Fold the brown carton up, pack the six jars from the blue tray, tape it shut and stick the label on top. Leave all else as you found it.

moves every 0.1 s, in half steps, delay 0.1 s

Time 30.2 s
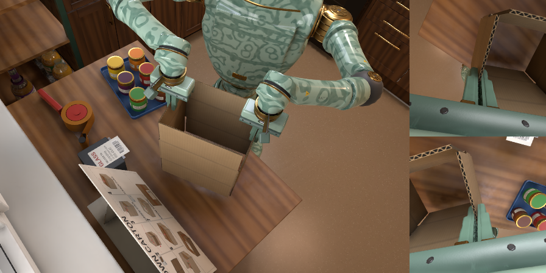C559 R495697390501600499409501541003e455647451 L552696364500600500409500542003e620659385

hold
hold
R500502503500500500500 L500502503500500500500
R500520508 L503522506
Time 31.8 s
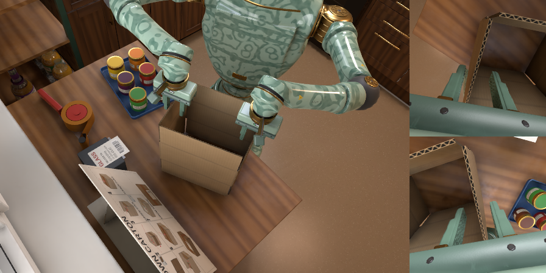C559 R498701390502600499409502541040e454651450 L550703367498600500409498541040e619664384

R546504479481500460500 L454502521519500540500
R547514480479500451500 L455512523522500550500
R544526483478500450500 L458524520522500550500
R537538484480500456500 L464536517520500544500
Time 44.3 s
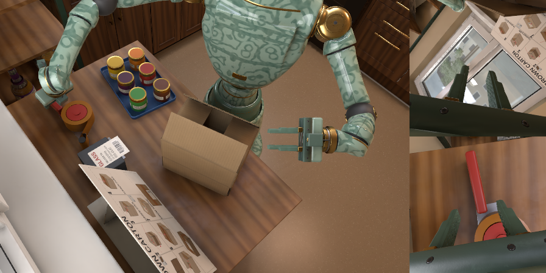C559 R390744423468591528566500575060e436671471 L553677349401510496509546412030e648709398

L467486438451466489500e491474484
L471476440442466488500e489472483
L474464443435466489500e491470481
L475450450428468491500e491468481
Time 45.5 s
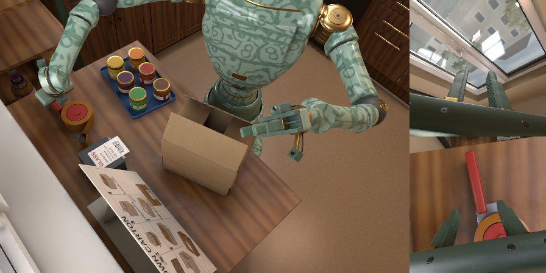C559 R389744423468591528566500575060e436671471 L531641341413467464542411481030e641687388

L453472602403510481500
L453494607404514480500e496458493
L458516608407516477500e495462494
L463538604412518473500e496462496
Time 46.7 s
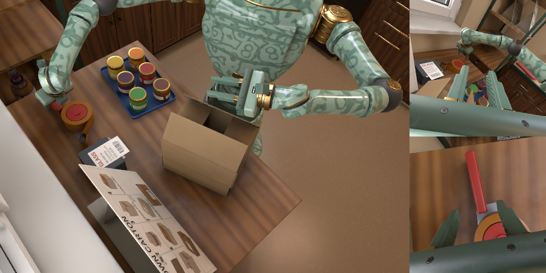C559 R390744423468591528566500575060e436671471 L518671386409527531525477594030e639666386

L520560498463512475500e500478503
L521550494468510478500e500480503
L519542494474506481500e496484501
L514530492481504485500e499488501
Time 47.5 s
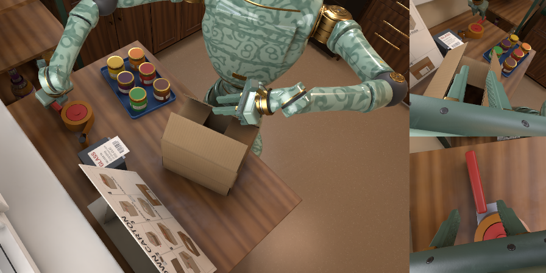C559 R389744423468591528566500575060e436671471 L524686383421555526532500595030e638661387

hold
hold
hold
hold
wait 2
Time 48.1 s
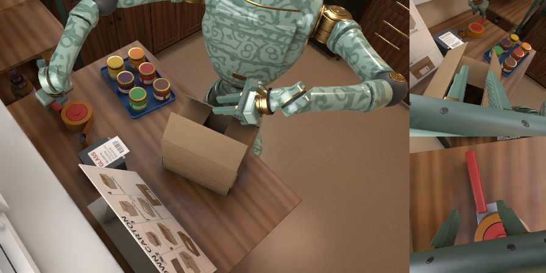C559 R389744423468591528566500575060e436671471 L524686383420555526531500595030e638661387

R487530518
R475562532
R476576528
R488568514
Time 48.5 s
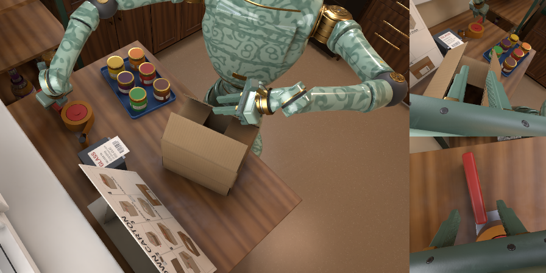C559 R386754428468591528566500575060e436677471 L524686384421555526531500595030e638661387

R496556504
R499544501 L503498500
R499526501
R501508501
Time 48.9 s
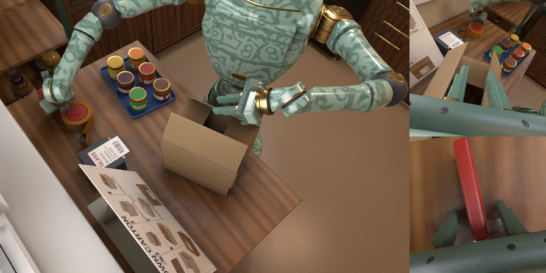C559 R385764428468591528566500575060e437683469 L524686383420555526531500595030e638661387

hold
R501498501500500500460
R500498500500500500460
R500498500500500500460
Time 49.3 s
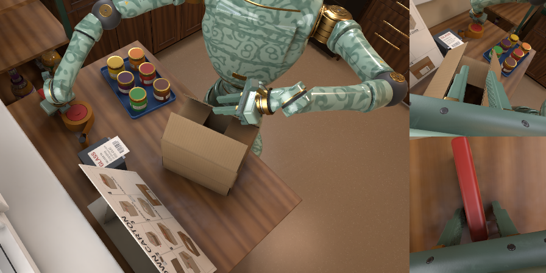C559 R385764428468591528566500575021e437683469 L524686383420555526531500595030e638661387

R500498500500500500478
hold
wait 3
R501460501 L501500501500500500540
R501422501 L501500501500500500540
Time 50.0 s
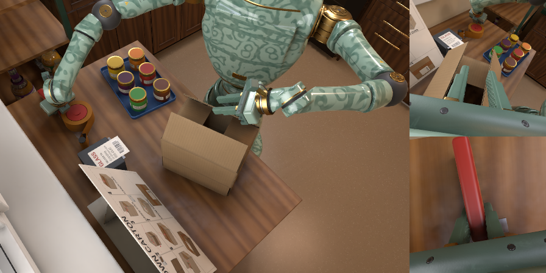C559 R385764428468590528566500575022e437682470 L524686383421555526531500595030e638661387

R503400500 L503498503500500500540
R499400501500500503500e488448525 L503498503500500500540
R479406504498496530500 L501498501500500500538
R459410506492490559500e480468557
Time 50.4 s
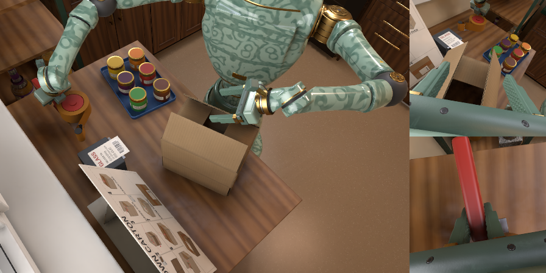C559 R384744428463589527565503576022e433671477 L524686383421555527531500595110e638661387

R455406496486482573500e482478566
R462398480481476573500e485490558
R479390463478470570500e490496551
R492384447475466567500
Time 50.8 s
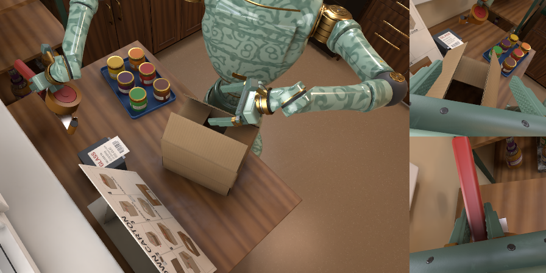C559 R376727427425564515547536580022e431668486 L524685384421555527532500595109e638661387

R509380431473460564500
R524382420473454561500
R541384406473448556500
R557390400476442553500
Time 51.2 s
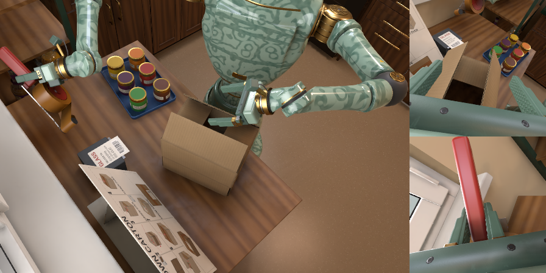C559 R377700411404516477493566575022e430668493 L524686383421555527531499595109e638661387

R573400396477438549500
R587410394480434546500
R601424394484432545500
R614438396489430544500
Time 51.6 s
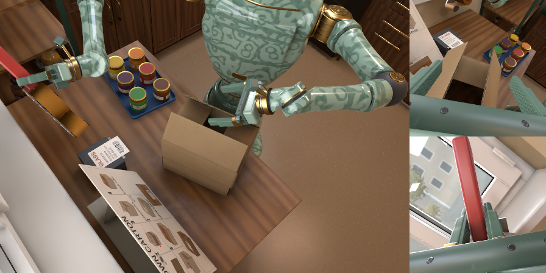C559 R393680389424478438442565548022e430668491 L524686383421555527531500595109e638661387

R620456403494428541500
R627474411499428540500
R631494423504428540500e507510463
R624508436509434538500e508508462
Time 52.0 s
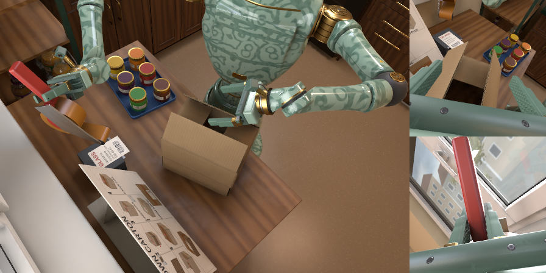C559 R419672369474458413411545506022e431668484 L524686383421555527531500595109e638661387

R578512463508458526500e508498471
R529502487e505494487 L501498501
hold
hold
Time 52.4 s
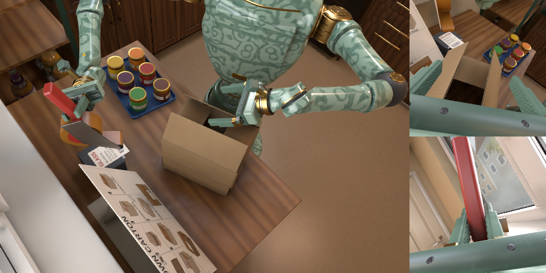C559 R433673363502460408406531484022e432668480 L524686383421555527531500595109e638661387

hold
hold
B500502499
B500508494
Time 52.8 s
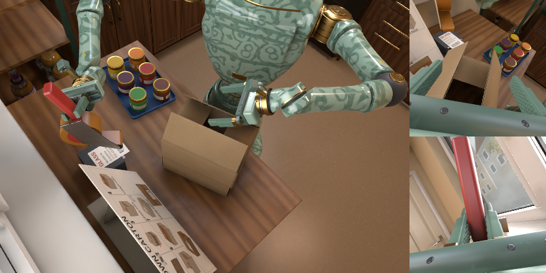C559 R433673363502460408406531484022e432668480 L524686383421555527531499595109e639661386

B500516485
B501525477
B501534470
B502542464
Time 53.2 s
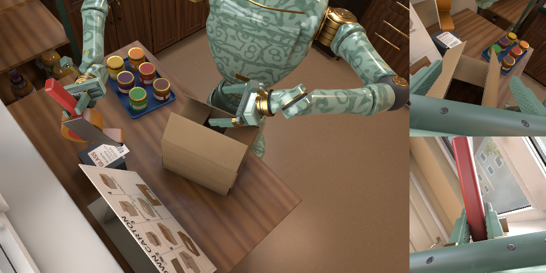C559 R433673367497460408406531489022e441668485 L526686383422555530536500593109e641661379

B502549457
B503555452
B503559448
B503563445
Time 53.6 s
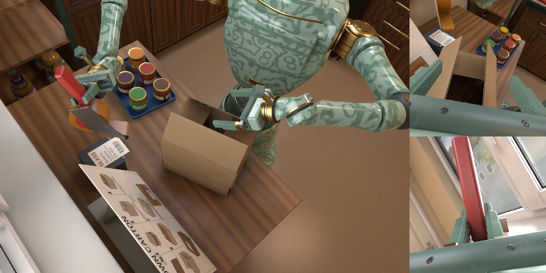C559 R436673376487460409405531500022e455668492 L530686381426555539546500589109e643661366

B504565443
B504567442
B504566442
B504564443
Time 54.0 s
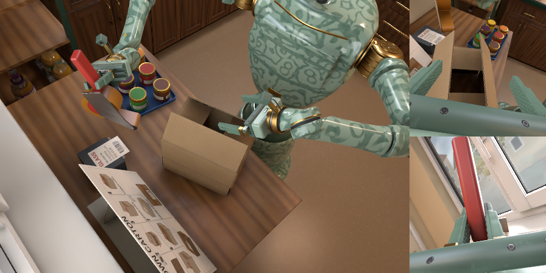C559 R443674389470460413407531517022e486668501 L536686378435555552562500578109e644661339

B503562446
B503558449
B503553454
B502547460
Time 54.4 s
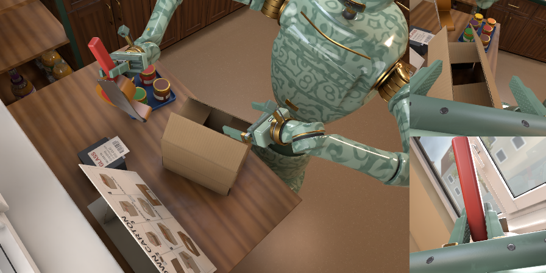C559 R451673400457460419410531532022e510668503 L541686374443555562574500568109e642661319

B501539466
B501531472
B501522480
B500514488
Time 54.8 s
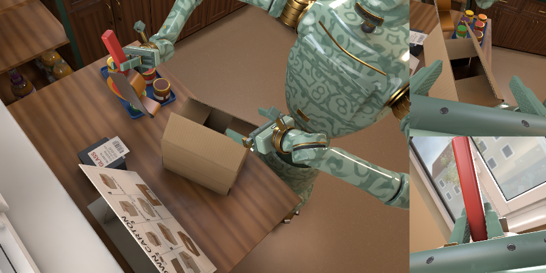C559 R456673405450460423414531540022e521668503 L543686371449555567579500561109e639661310

hold
hold
hold
hold
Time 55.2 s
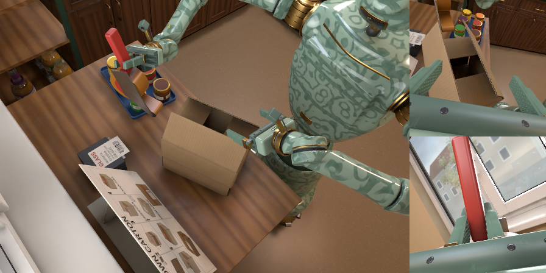C559 R457673407449460424414531541022e524668503 L543686371451555568581500559109e639661307

hold
hold
hold
R511510495499500499500 L501526501490482490500
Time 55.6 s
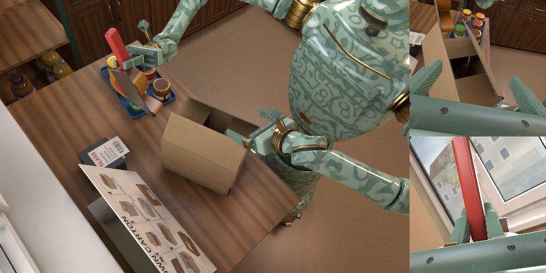C559 R457673407449460424414531541022e524668503 L543686371450555568580500559109e639661307

R522524488499500496500 L500552500481464480500
R526528484497498494500 L501560501475456477500
R526528484497498494500 L503560500478460480500
R526528484496498496500 L501560499488474487500
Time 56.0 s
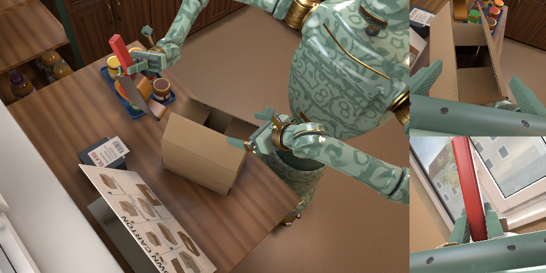C559 R460679404448461424415534540022e524671502 L543696371445569546564499577109e637648311

R525528485496498496500 L501562499495490494500
R516516488 L503560500
L503558500
L503552500
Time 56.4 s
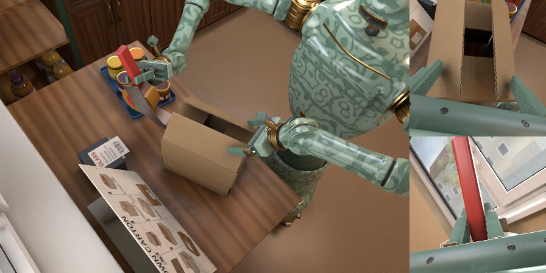C559 R464684401448460425416537539022e523673501 L543708370444573539557501582110e634650312

R503498500 L503540500
R511498495
R522498488 L501518499
R529496484 L501514499
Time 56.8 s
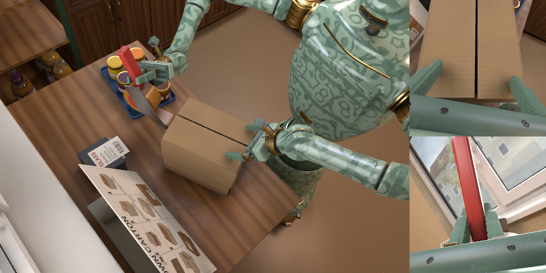C559 R466684401448460425416537539022e523674501 L543713371443572540558501582110e634652312

R530496485e500494500
R520498489
R512498492
hold
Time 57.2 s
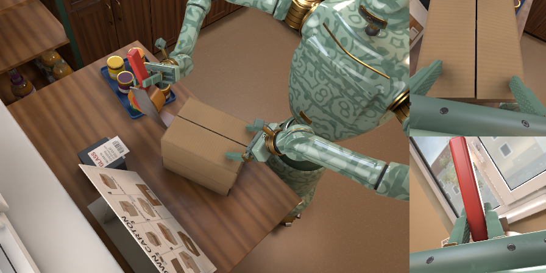C559 R470683399448460424415534540022e523673501 L543713371443572539558501582110e634652312

hold
R504480496497498491504
R503462494
R504450496496500493500
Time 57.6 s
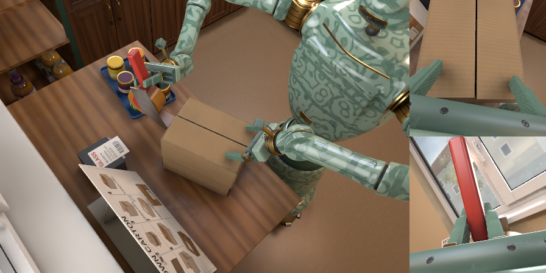C559 R470682399448460424415534540023e524672501 L543713371443572539558500582110e634652312

R503452497
R510448493501500504500
R523444487508500517500e503472503
R556438472517500536500e504460502
